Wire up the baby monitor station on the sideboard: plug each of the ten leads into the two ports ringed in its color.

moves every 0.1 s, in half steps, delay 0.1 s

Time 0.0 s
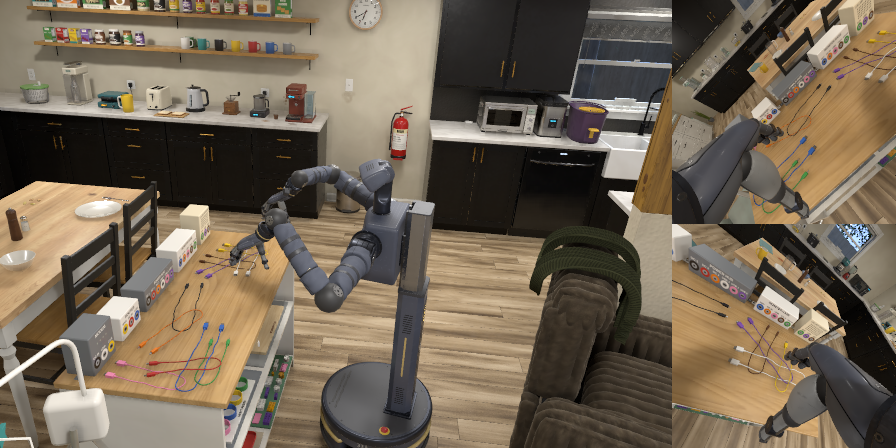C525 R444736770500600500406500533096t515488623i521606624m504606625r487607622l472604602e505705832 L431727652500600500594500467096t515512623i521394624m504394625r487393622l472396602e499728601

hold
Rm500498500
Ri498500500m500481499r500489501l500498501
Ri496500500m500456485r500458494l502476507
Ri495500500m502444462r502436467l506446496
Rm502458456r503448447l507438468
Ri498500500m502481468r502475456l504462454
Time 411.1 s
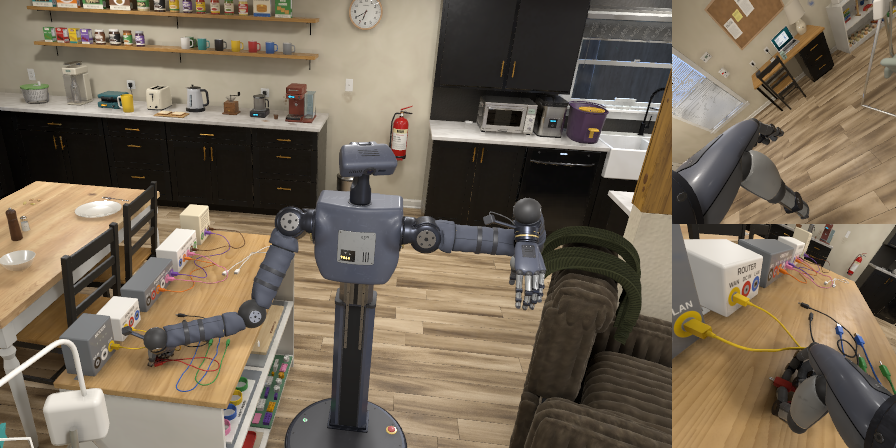C525 R351803611470595504515500599002t518533606i519557609m506543574r491540566l478539560e436753612 L623684543500600500514500599096t515512623i521394624m504394625r487393622l472396602e660686619

R500496500m500500497l501500497
R501488497m500500497r500500497
R499476491i501496498m500500497r500500497l500500498
R496470483t500502500i501497499m500500497l500500498
R496474469501492502500t500502499m500501498r499501498
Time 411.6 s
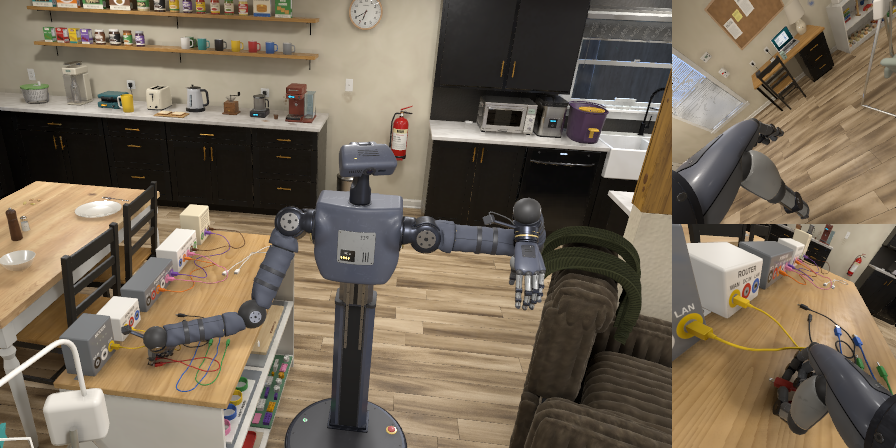C525 R351801610471595504515500599001t518534606i518557608m506543569r491540562l479539556e436753612 L623684543500600500514500599096t515512623i521394624m504394625r487393622l472396602e660686619

R497484456501482504500l500501499
R500494445500472507500i500496498
R501500440500468507500
R501506447499472506500
R500512460501478504500
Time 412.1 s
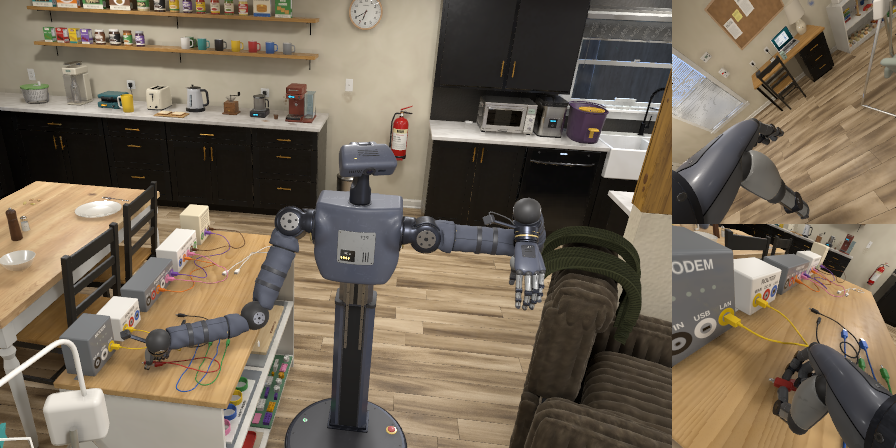C525 R350797598466594499497500600002t518534606i518557608m506544567r490541560l479540555e439753609 L623684543500600500514500599096t515512623i521394624m504394625r487393622l472396602e660686619

R498520475499488503500
R498524487
R497522492
R498518494i500497499m500500501
R501510497t500501500i500499500m500500501
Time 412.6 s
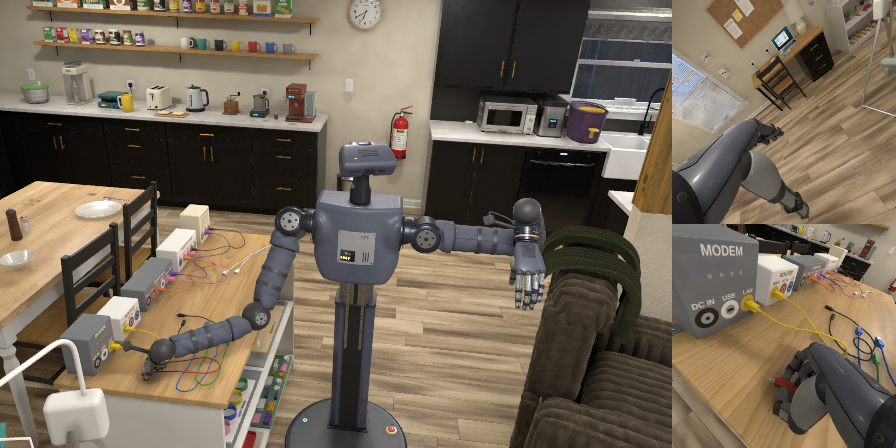C525 R350802591465593495487500599002t518534606i518557608m506544567r490541560l479540555e440753609 L623684543500600500514500599096t515512623i521394624m504394625r487393622l472396602e660686619

R500504500t500499500i500501500m500500499
Rt500497500i500502500m500500499
Rt500496501i500503499
Rt500495501i499504499
Rt500497500i499506499m500500504r500500502l500500502
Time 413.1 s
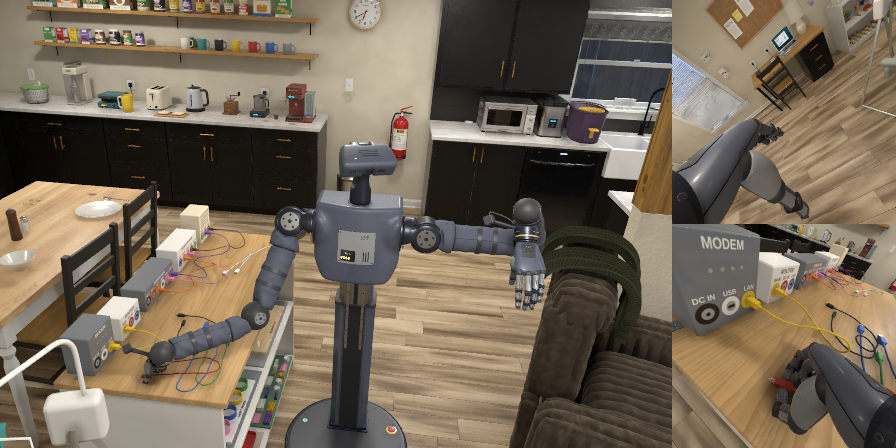C525 R350803591465593495487500599006t518531606i518559609m507544567r490541560l479540555e439752609 L623684543500600500514500599096t515512623i521394624m504394625r487393622l472396602e660686619

Rt500499500m500499505r500499504
R500498500t500501499i500502500m500500505r500499505
R500492500m500500504r500500502l500500502
R502484499r500500502
R510476501
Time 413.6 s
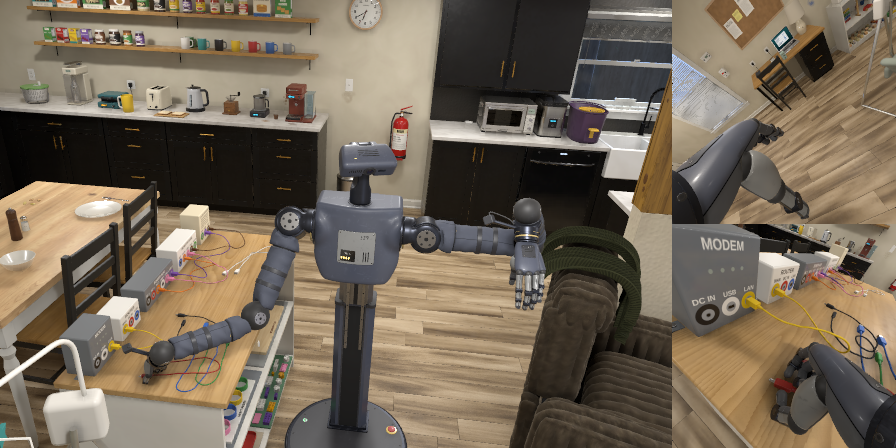C525 R350803591465593495487500599010t518529606i518565608m507544572r490540565l478540557e439752608 L623684543500600500514500599096t515512623i521394624m504394625r487393622l472396602e660686619

R517472503l501499502
R527472504t500503500i500497499m500500499r500501500l501499501
R534476504t500501500i500499500m500500501r500500501l501499501
R531482503t500502499i500497499m500500499r500500499
R524488503t500500501i500500501m500500501r500500501
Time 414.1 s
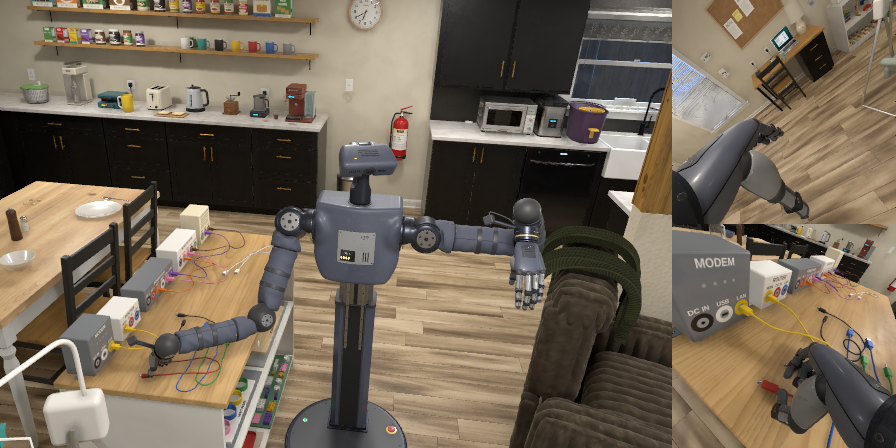C525 R355796591465593495487500599008t518531606i518563607m507544573r490540566l479539559e445755609 L623684543500600500514500599096t515512623i521394624m504394625r487393622l472396602e660686619

R513492501
Ri500501500
hold
Rt500500499
hold
R501500502
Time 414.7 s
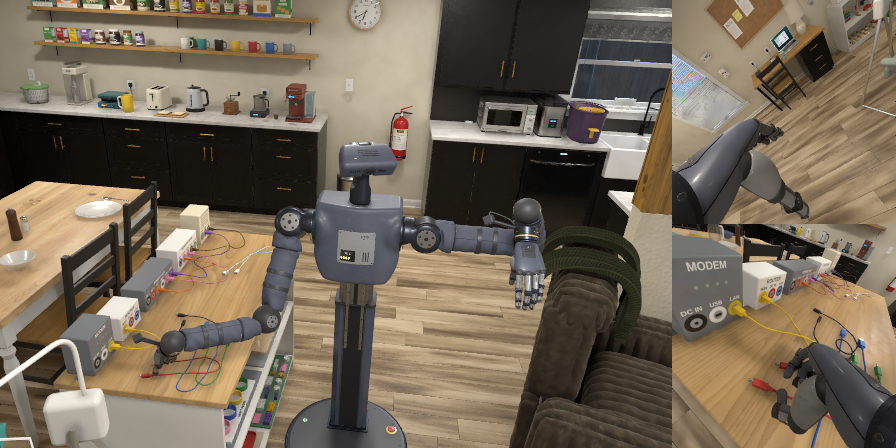C525 R358794592465593495487500599007t518531606i518563608m507543574r490540567l479539559e448756609 L623684543500600500514500599096t515512623i521394624m504394625r487393622l472396602e660686619

hold
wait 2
R496510501
R493520500500498500500
R488528501
R487534499500498500500
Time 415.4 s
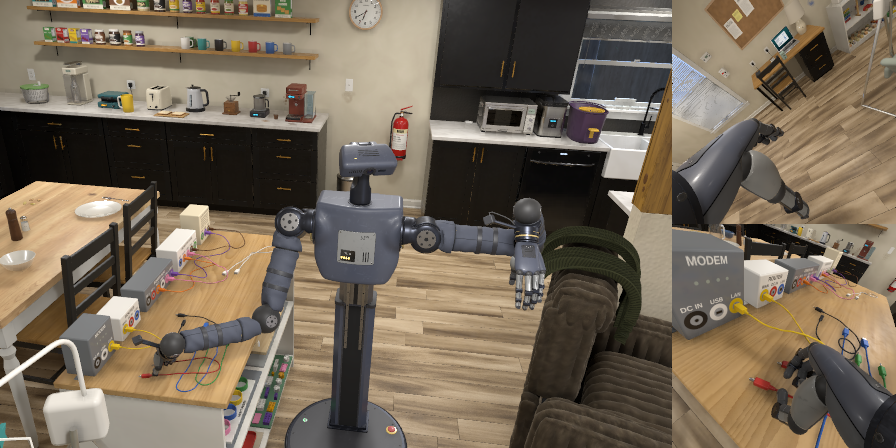C525 R357797592465593495486500599007t518531606i518563608m507543574r490540567l479539559e448756609 L623685543500600500514500599096t515512623i521394624m504394625r487393622l472396602e660686619

R487532499
R492524498
R494514499
R496510501
hold
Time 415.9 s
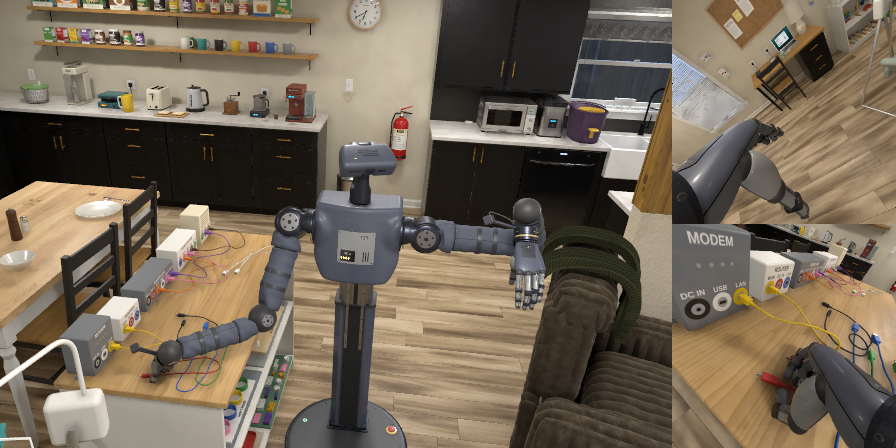C525 R355803591465593495486500599007t518531606i518563608m507543574r490540567l479539559e445755610 L623684543500600500514500599096t515512623i521394624m504394625r487393622l472396602e660686619

hold
Rt500504500i500496500
Ri500495500
hold
Rt500502500i501495500
Ri501495500
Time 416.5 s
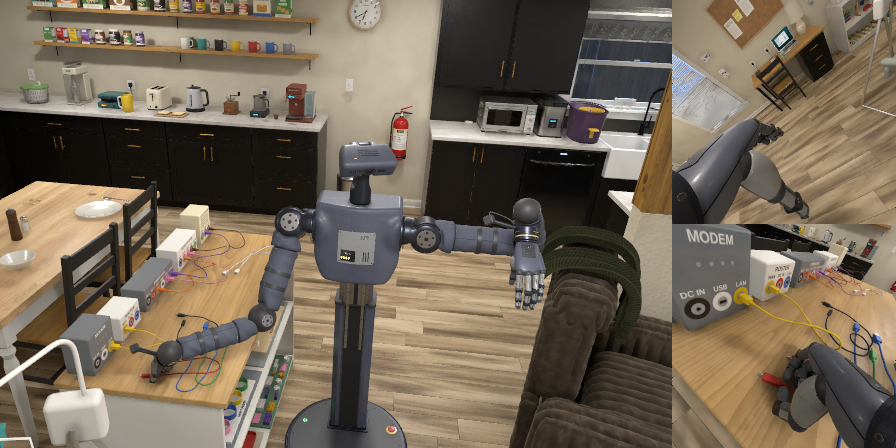C525 R355804592465593495486500599002t518535606i518559608m507543574r490540567l479539559e445755610 L623685543500600500514500599096t515512623i521394624m504394625r487393622l472396602e660686619

Rt500502500
Rt500502500i500495500
Rt500498500i499500500
R500502500t500500499i500498499m500500499r500500499
Rt500504498i501496498m500500497r500500497l500500497
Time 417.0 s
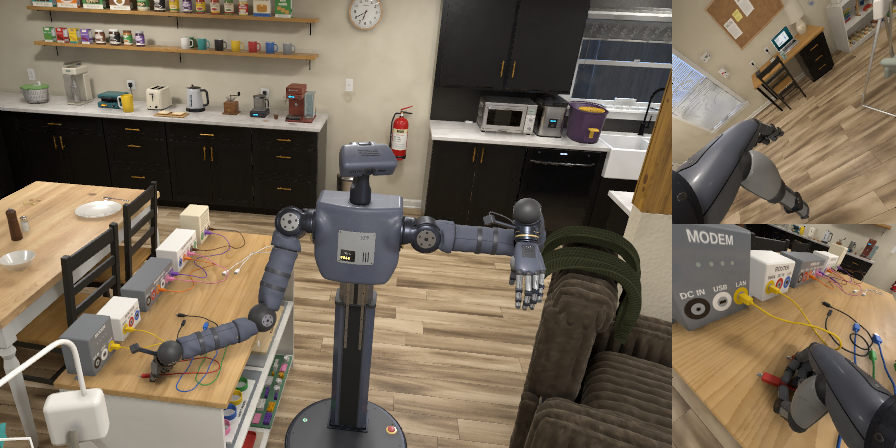C525 R355803592465593495486500599000t518536606i519554608m507543574r490540567l479539559e445755610 L623684543500600500514500599096t515512623i521394624m504394625r487393622l472396602e660686619

hold
R500498500m500500497r500500497
R500494500m500500497r500500497l501501498
R500490500t500503499m500500497r500500497l501501498
R500488500t500502499i500498499m500500497r500500497l500501498
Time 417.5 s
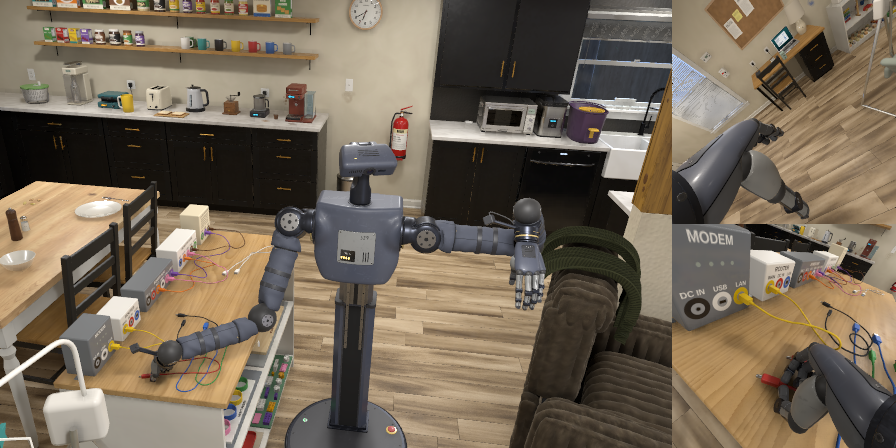C525 R355803592465593495486500599000t518536606i519553608m507544570r490540563l479539556e445755610 L623685543500600500514500599096t515512623i521394624m504394625r487393622l472396602e660686619

R500482500r500501498
R500476500
R500472500
R500472500
R500476500
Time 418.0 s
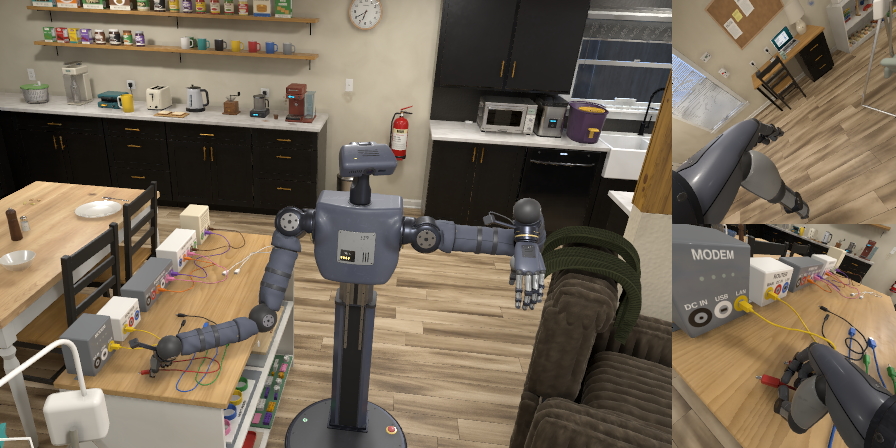C525 R355798591465593495486500599000t517536606i519553608m507544567r490541560l479540554e445755609 L623684543500600500514500599096t515512623i521394624m504394625r487393622l472396602e660686619

R500480500
R497488499
hold
R500498500
hold
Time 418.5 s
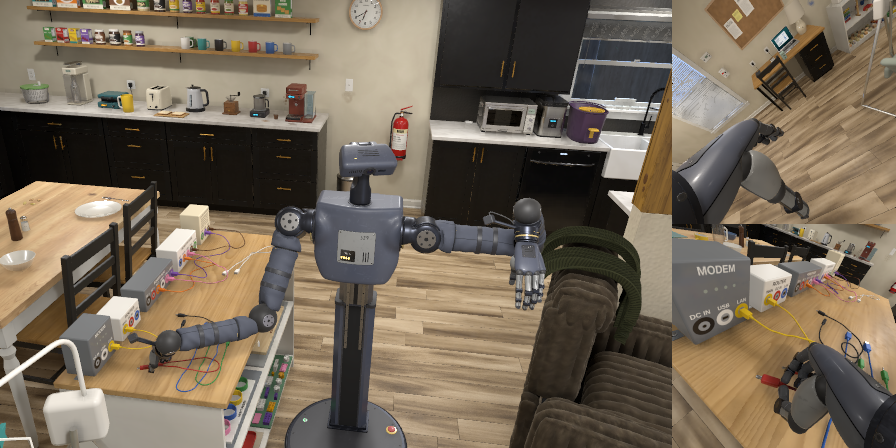C525 R355794591465593495486500599000t517536606i519553608m507544567r490541560l479540554e445755609 L623684543500600500514500599096t515512623i521394624m504394625r487393622l472396602e660686619

hold
hold
hold
R503494505493496500500
R507486507483492499500
R516476513469484497500
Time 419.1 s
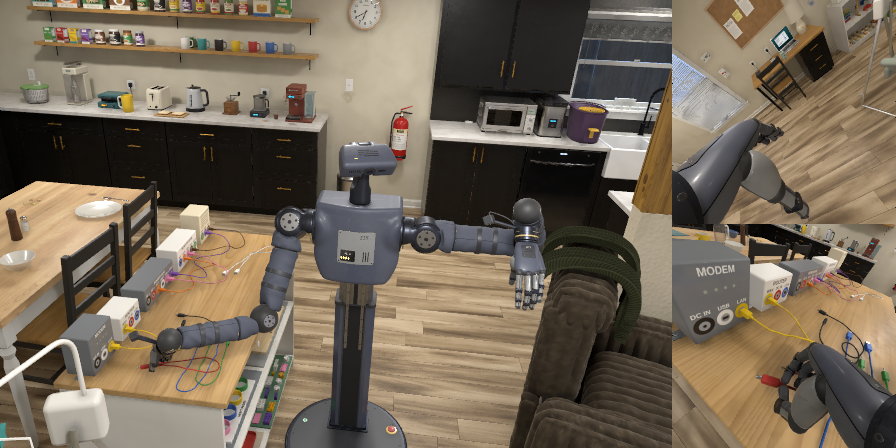C525 R355793592465593491484504599000t517536606i519553608m507544567r490541560l479540554e446755609 L623684543500600500514500599096t515512623i521394624m504394625r487393622l472396602e660686619

R524466518456478495500
R530454523448470498500
R531444525446464502500
R533436528449458510500e535530556
R536430526452456518500i500497499e525536584
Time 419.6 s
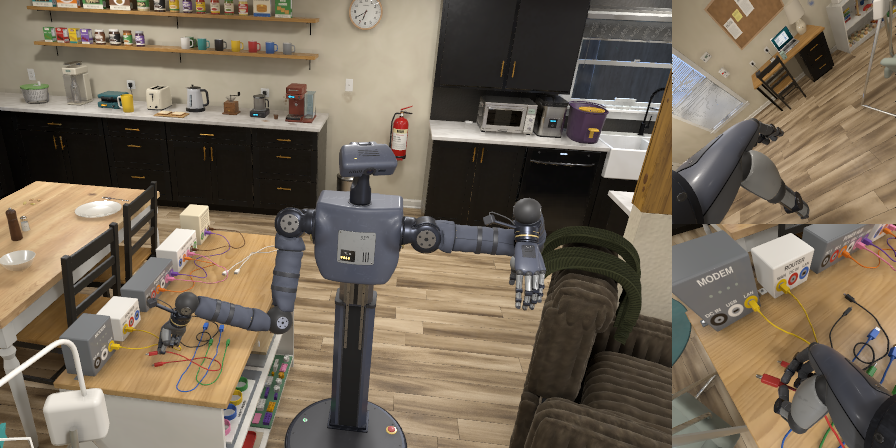C525 R362781595475580446461543581000t517536606i519553608m507544567r490541560l479540554e458761615 L623685543500600500514500599096t515512623i521394624m504394625r487393622l472396602e660686619

R538424525455454523500t501503499r500501500e519536605
R539422522457452526500t501504498i501496498m500501499r500501499l500500499e516528600
R539420520459452529500t501505498i501495497m500501498r500501498l500501498e513520604
R540418517459454532500m500500497e515514598
R539414515457456533500t501506497i501495497m500500497r499501498l500501498e513506599
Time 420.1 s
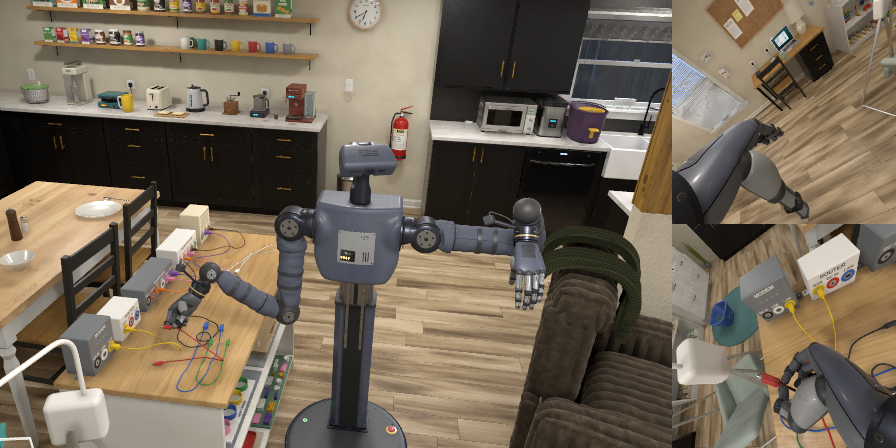C525 R373759600491548413423552536000t518536606i519553608m507545566r490542559l478541553e463769640 L623684543500600500514500599096t515512623i521394624m504394625r487393622l472396602e660686619

R538412513453458531500r499501498e510500580
R536406515451460530500m500501498e506498549
R532402515448462530500e499500520
R527400516446466526500
R522398515448468523500
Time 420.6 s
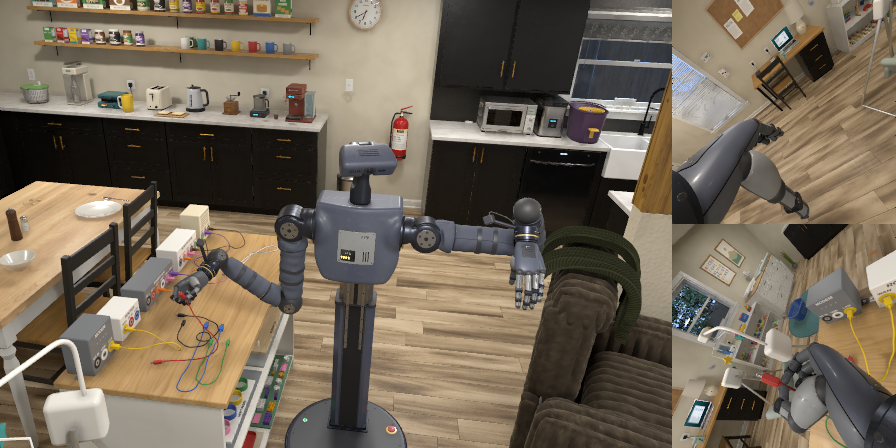C525 R384733604518508402406532486000t518537606i519553608m507545563r490543557l478542551e465769656 L623684543500600500514500599096t515512623i521394624m504394625r487393622l472396602e660686619

R518396512450470519500
R512394511455472515500e444496477
R508392509464474514500e430492477
R504390507472474512500e418484485
R502390503479476509500e411478492
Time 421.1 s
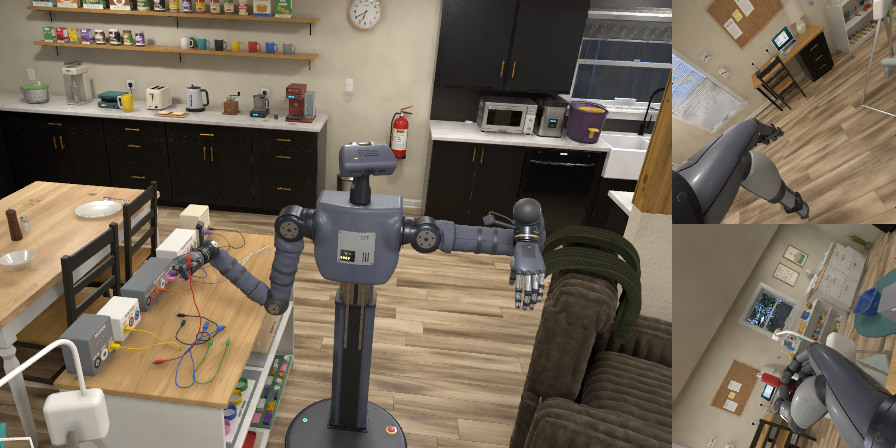C525 R389704607543476413411505455000t518537606i519553608m507545563r490543557l478542551e453768653 L623685543500600500514500599096t515512623i521394624m504394625r487393622l472396602e660686619

R501388502486480507500
R500386500490484507500
R502386499494486506500
R502388499496490505500
R503388501
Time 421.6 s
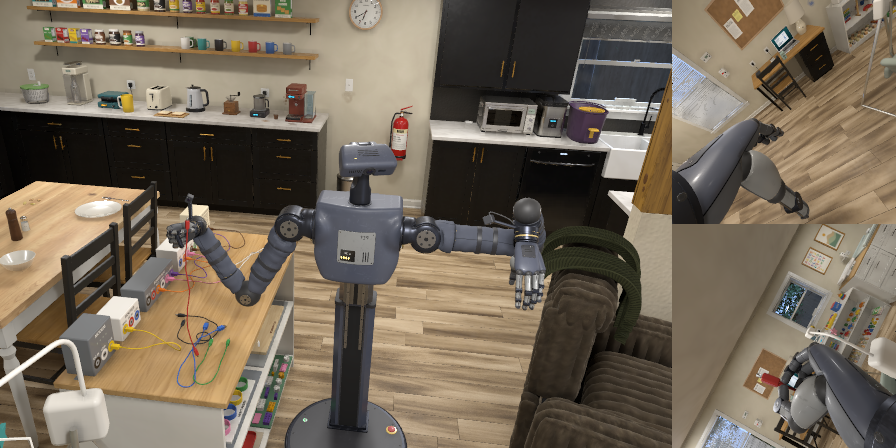C525 R390673608559471424420494440000t518537606i519553608m507545563r490543557l478542551e427759653 L623684543500600500514500599096t515512623i521394624m504394625r487393622l472396602e660686619

R504394502499500503500
R505406504499500503500
R505432504
R502456503498502501500
R500480500
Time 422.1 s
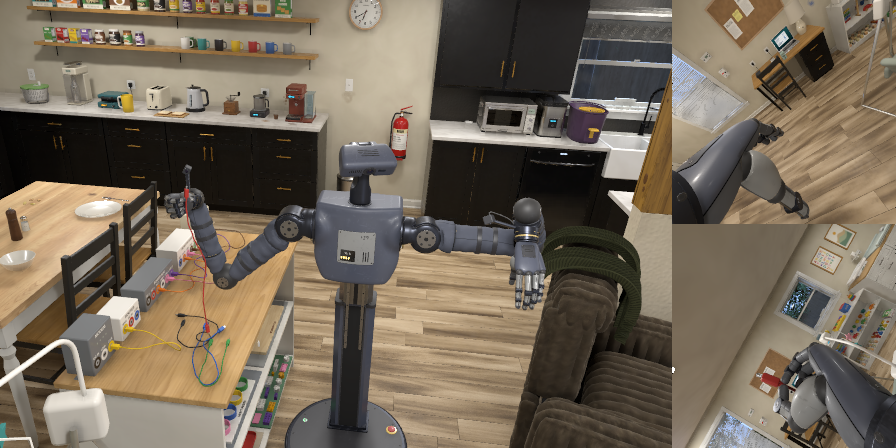C525 R392650609560472425421492439000t518537606i519553608m507545563r490543557l478542551e408744657 L623684543500600500514500599096t515512623i521394624m504394625r487393622l472396602e660686619

R500494500
hold
Rt500504498i500496498
Rt500502499i500498499m500499502r500500501l501500501
Rm500499503r500499502l501499502
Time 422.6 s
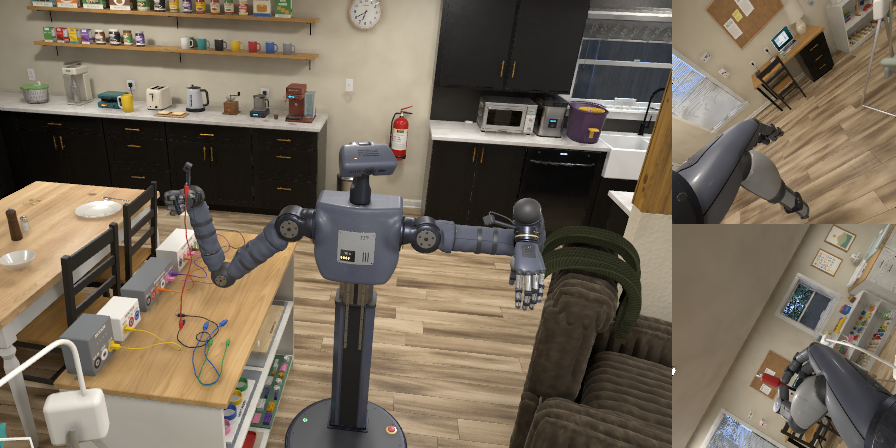C525 R391648609560472425420492440000t518536606i519553608m507545563r490543557l478542551e406742657 L623684543500600500514500599096t515512623i521394624m504394625r487393622l472396602e660686619

Rm500499504
Rr500499502l500499502
hold
hold
hold
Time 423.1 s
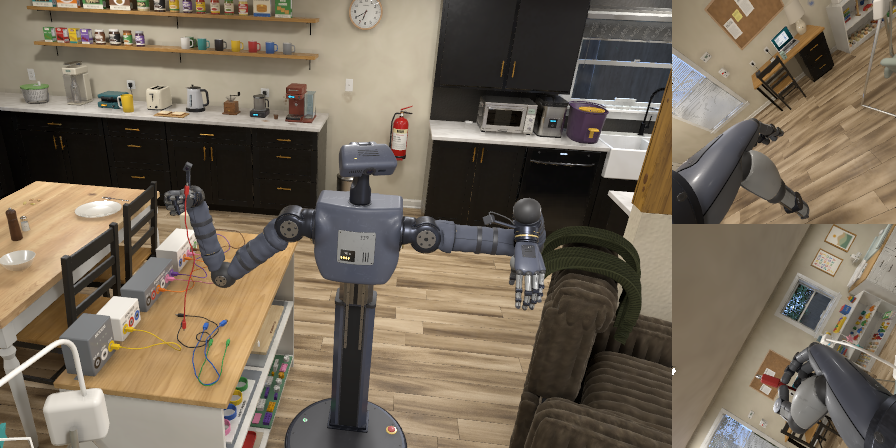C525 R391648609560472425420491440000t517536606i519553608m507544567r490541559l478540554e406742657 L623684543500600500514500599096t515512623i521394624m504394625r487393622l472396602e660686619

hold
hold
hold
hold
hold
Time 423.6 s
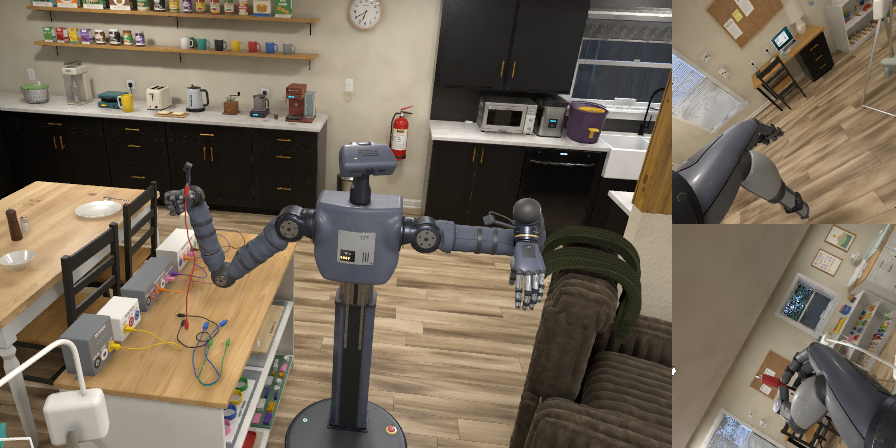C525 R391648609560472425420492440000t517536606i519553608m507544567r490541560l478540554e406742657 L623684543500600500514500599096t515512623i521394624m504394625r487393622l472396602e660686619

hold
hold
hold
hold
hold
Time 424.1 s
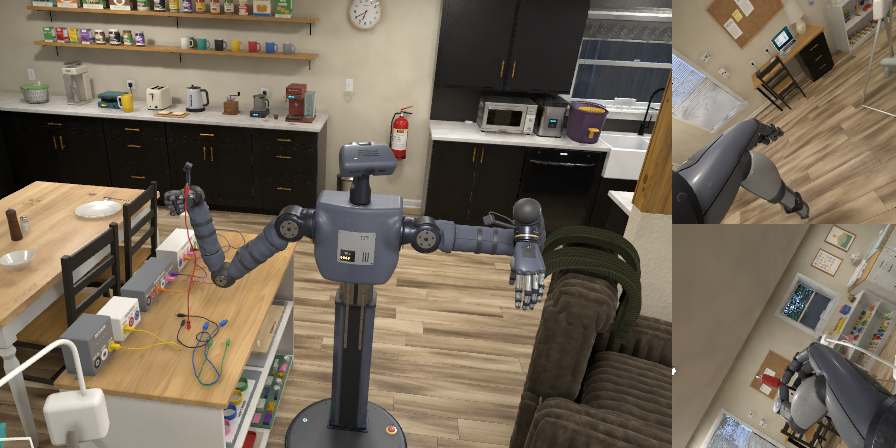C525 R391648609560472425420492440000t517536606i519553608m507544567r490541560l478540554e406742657 L623684543500600500514500599096t515512623i521394624m504394625r487393622l472396602e660686619

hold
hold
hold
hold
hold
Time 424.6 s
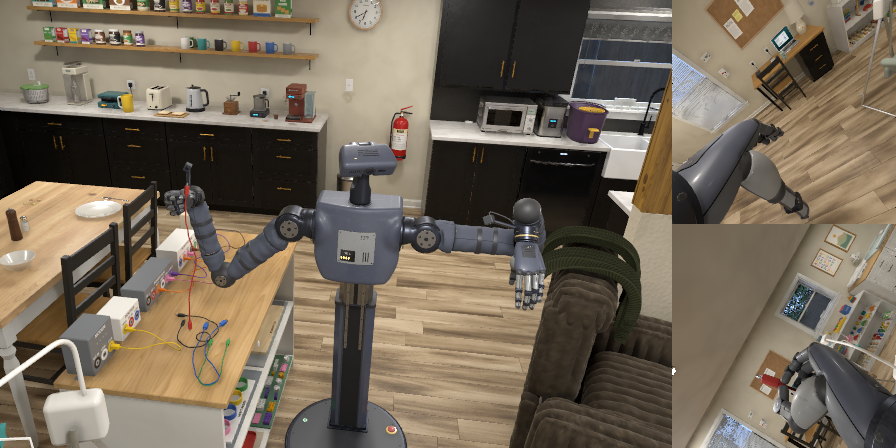C525 R391648609560472425420492440000t517536606i519553608m507544567r490541560l478540554e406742657 L623684543500600500514500599096t515512623i521394624m504394625r487393622l472396602e660686619

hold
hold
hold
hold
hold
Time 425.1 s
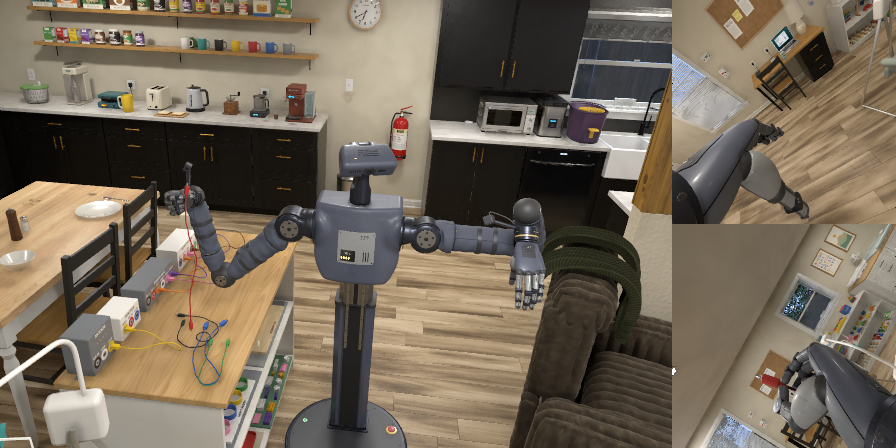C525 R391648609560472425420492440000t517536606i519553608m507544567r490541560l478540554e406742657 L623684543500600500514500599096t515512623i521394624m504394625r487393622l472396602e660686619

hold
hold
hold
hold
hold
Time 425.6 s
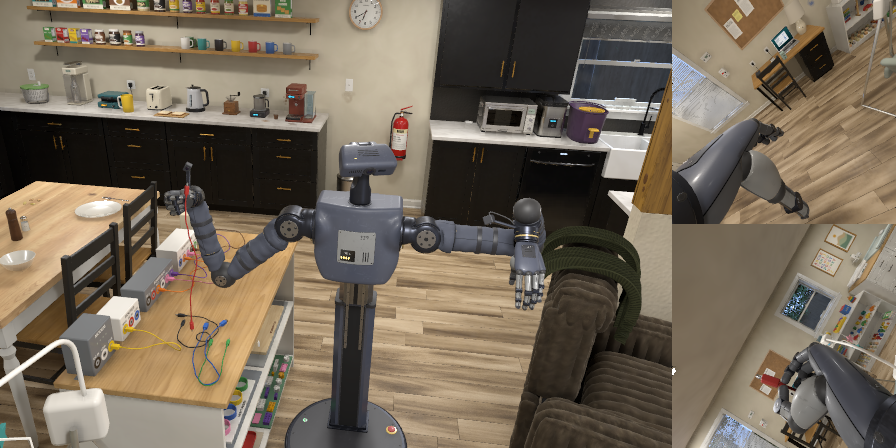C525 R391648609560472425420492440000t517536606i519553608m507544567r490541560l478540554e406742657 L623684543500600500514500599096t515512623i521394624m504394625r487393622l472396602e660686619

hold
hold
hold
B493500500
B479500500
B464500500
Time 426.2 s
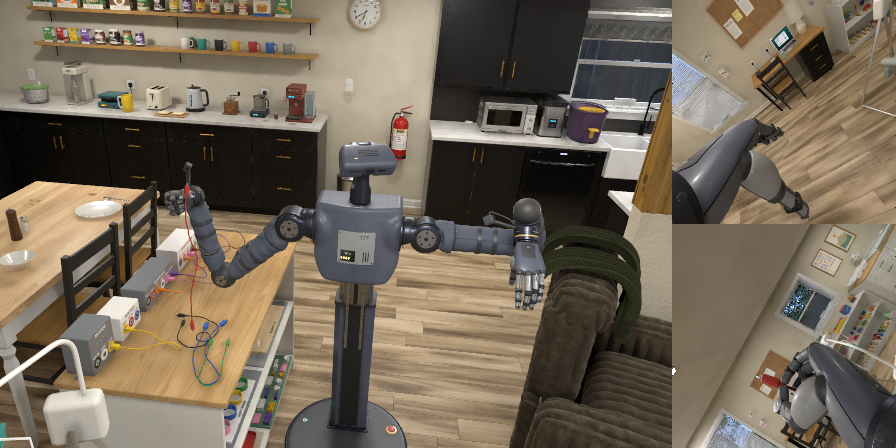C525 R391649609560472425420492440000t517536606i519553608m507544567r490541560l478540554e406742658 L623685543500600500514500599096t515512623i521394624m504394625r487393622l472396602e660686620

B452500501
B444500501
B442500501
B446500500
B454500500
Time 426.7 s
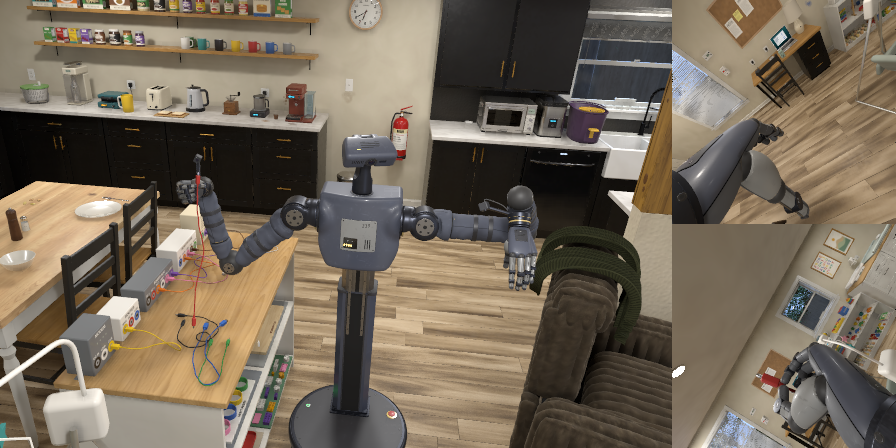C525 R395648635560472425421491440000t517536606i519553608m507544567r490541560l478540554e410742682 L627684569500600500514500599096t515512623i521394624m504394625r487393622l472396602e664686645

B466500500
B481500500
hold
hold
hold
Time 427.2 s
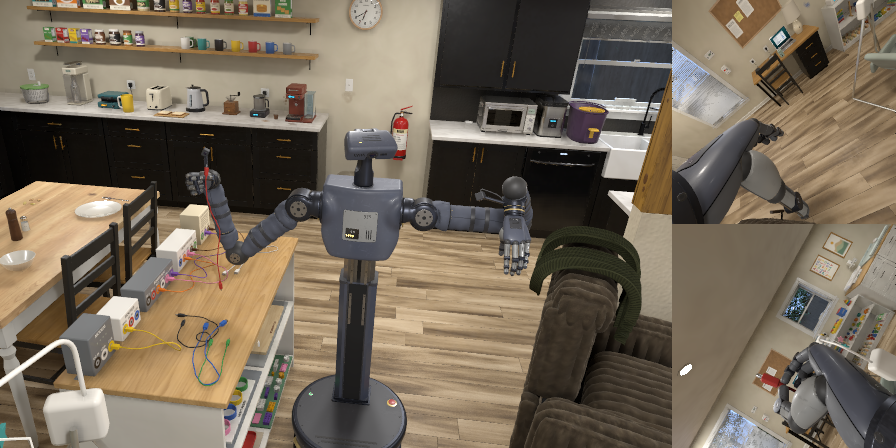C525 R398648651560472425420491440000t517536606i519553608m507544567r490541560l478540554e412742697 L629684585500600499514501599096t515512623i521394624m504394625r487393622l472396602e666686660

hold
hold
hold
hold
hold
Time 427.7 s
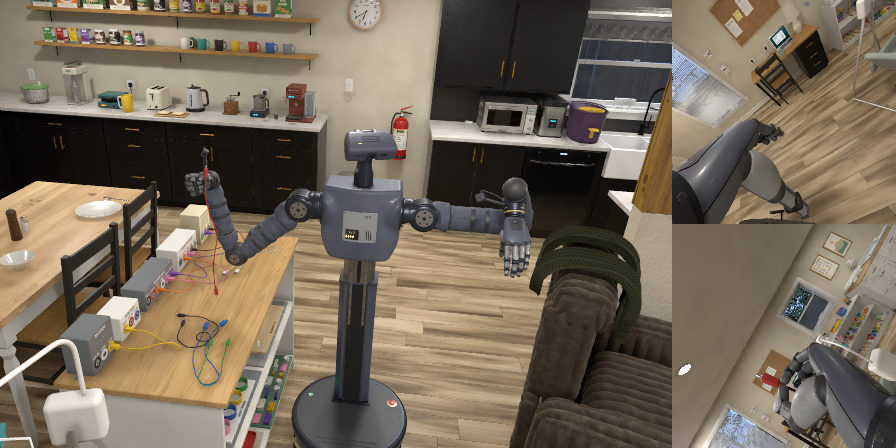C525 R397648649560472425421491440000t517536606i519553608m507544567r490541560l478540554e412742697 L629684584500600500514500599096t515512623i521394624m504394625r487393622l472396602e666686660

hold
hold
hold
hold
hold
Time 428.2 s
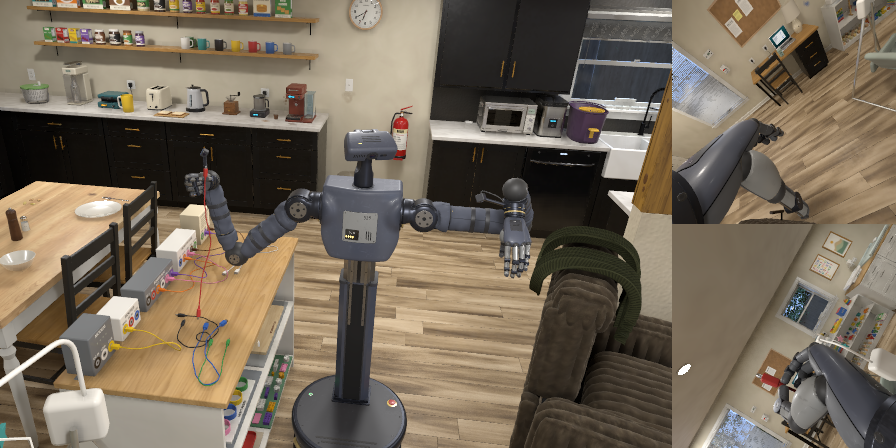C525 R397648649560472425421491440000t517536606i519553608m507544567r490541560l478540554e412742697 L629684584500600500514500599096t515512623i521394624m504394625r487393622l472396602e666686660

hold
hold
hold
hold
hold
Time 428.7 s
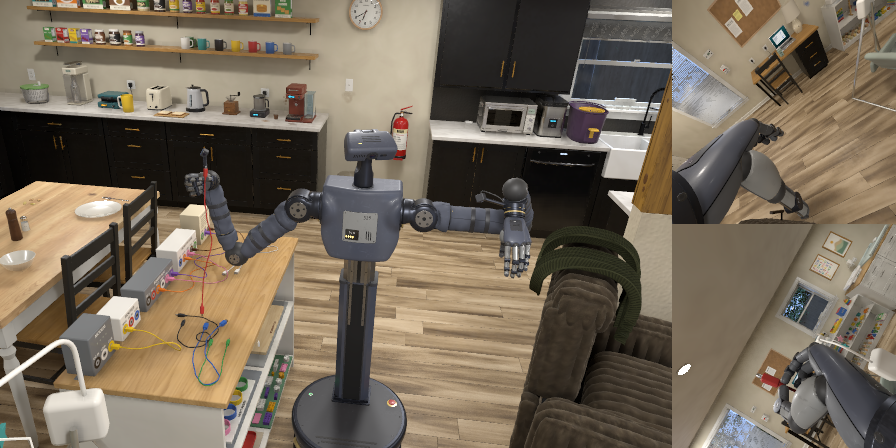C525 R397648649560472425421492440000t517536606i519553608m507544567r490541560l478540554e412742697 L629685583500600500514500599096t515512623i521394624m504394625r487393622l472396602e666686660

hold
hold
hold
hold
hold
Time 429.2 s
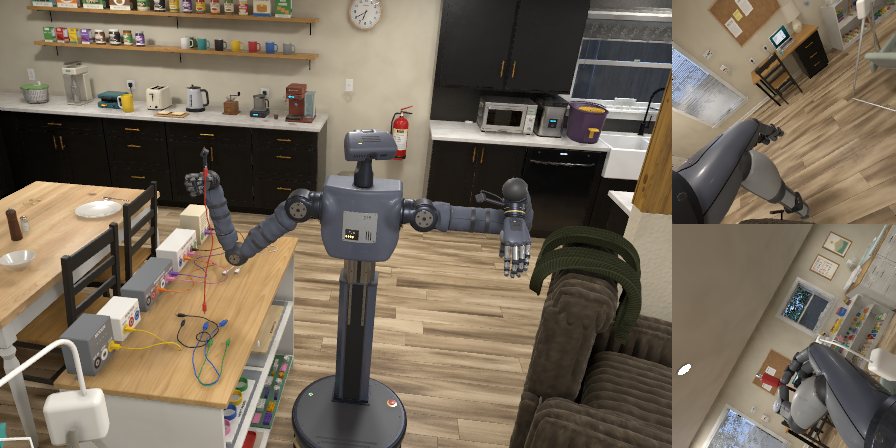C525 R397648649560472425421492440000t517536606i519553608m507544567r490541560l478540554e412742697 L629684583500600500514500599096t515512623i521394624m504394625r487393622l472396602e666686660

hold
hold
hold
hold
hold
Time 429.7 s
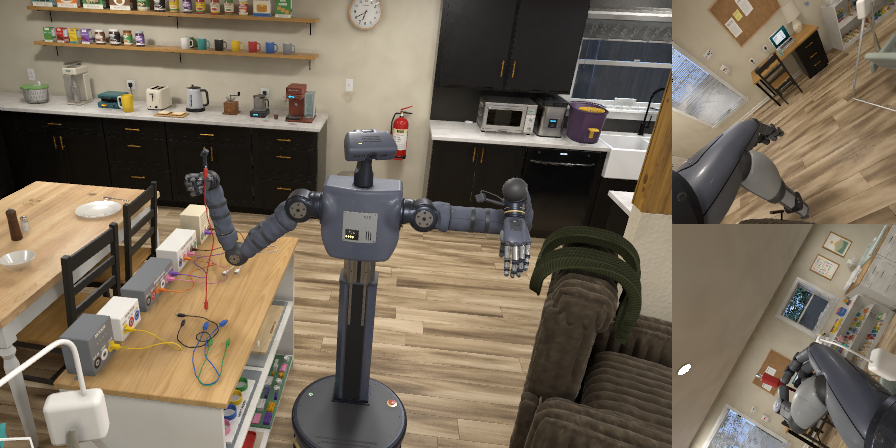C525 R397648649560472425421492440000t517536606i519553608m507544567r490541560l478540554e412742697 L629684583500600500514500599096t515512623i521394624m504394625r487393622l472396602e666686660

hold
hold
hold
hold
R502500513498502501500
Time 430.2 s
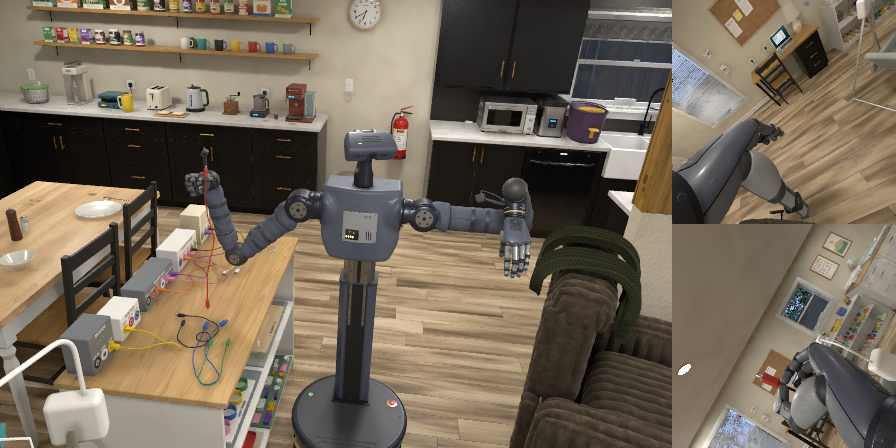C525 R397648649560472425421492440000t517536606i519553608m507544567r490541560l478540554e412742697 L629684583500600500514500599096t515512623i521394624m504394625r487393622l472396602e666686660

R504502528495502503500
R508506552490504507500
R512508576485508510500
R515514595482512512500
R518518608478514514500
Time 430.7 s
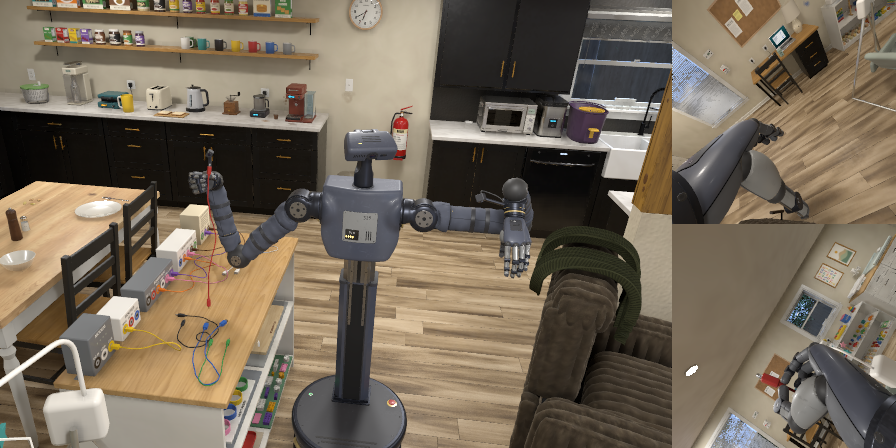C525 R399650659558469425419484444000t517536606i519553608m507544567r490541560l478540554e414745696 L629685583500600500514500599096t515512623i521394624m504394625r487393622l472396602e666686660

R519526612478518514500
R520534614477522513500t501503499i501497498l501500500
R519544612476528511500t501504499i501496498
R516554607477534505500m500500499r500501499l501500499
R507566598483540499500t500504498r500501498l500501499
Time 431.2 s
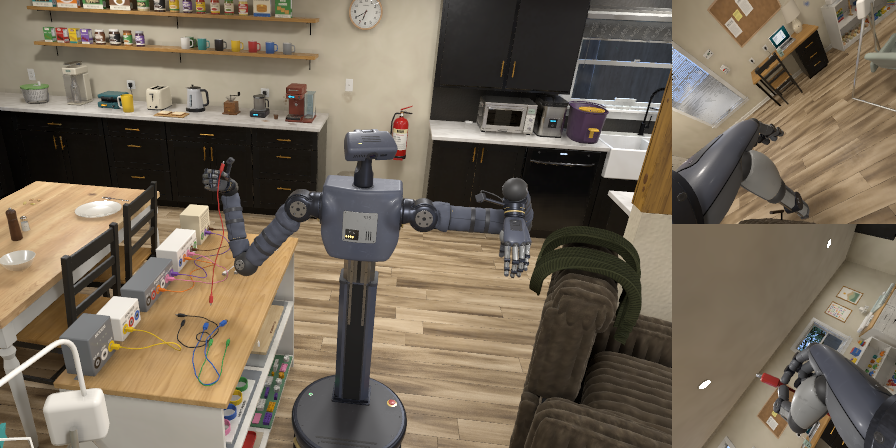C525 R403657689547460421413465466000t518536606i519553608m507544567r490541560l478540554e422752693 L629684583500600500514500599096t515512623i521394624m504394625r487393622l472396602e666686660

R497574586487544492500m500501498e541528482
R482584567495544482500l500501499e547528484
R469592547504544473500e554530488
R456596524515540464500e559532495
R449598507520536458500e566532502
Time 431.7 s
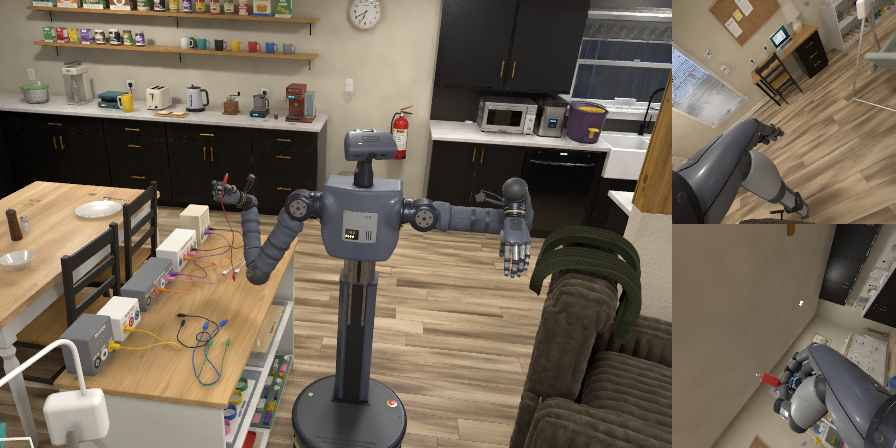C525 R398677709508451413403475505000t518536606i519553608m507545565r490542558l478541553e434760689 L629684584500600500514500599096t515512623i521394624m504394625r487393622l472396602e666686660

R446598498525532455500e586536518
R448598494527528454500
R450600493527526451500e553516504
R451600491527526451500e533510492
R453602490526526449500e533508495
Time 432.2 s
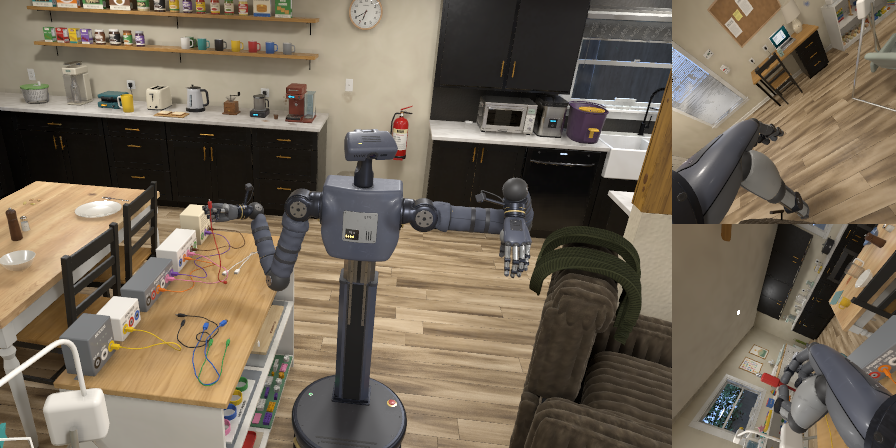C525 R383705708467477409406510532000t518537606i519553608m507545565r490542558l478542552e452767691 L629684584500600500514500599096t515512623i521394624m504394625r487393622l472396602e666686660

R455602494526526449500e534508497
R460602498526528449500e528504496
R465602497524530449500
R465600494522532447500
R466598492521532448500
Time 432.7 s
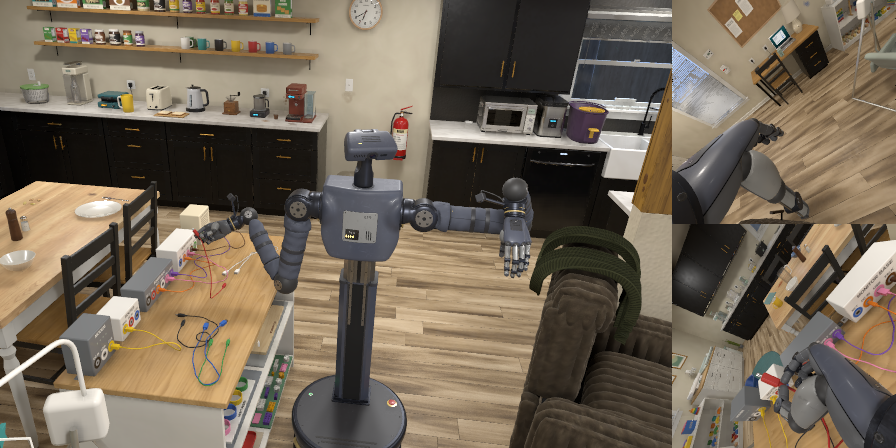C525 R371734707444519419429539558000t518537606i519553608m507545565r490542558l478542552e460769689 L629684584500600500514500599096t515512623i521394624m504394625r487393622l472396602e666686660

R466598489522534450500
R468596488520534451500
R472592483523536451500
R474588479527536454500
R476582475529536457500
